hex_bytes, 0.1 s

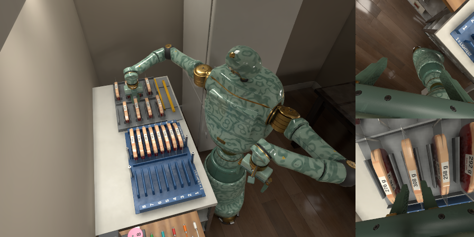R -274 1001 1109, 0 100 0, 97 0 26, 26. L 307 886 482, 0 100 0, -71 0 70, 110. Base. Camera 1131, 0 72 69, 100 0 0

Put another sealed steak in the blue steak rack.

7FF803835800800800C3F800800800800800800000800800800
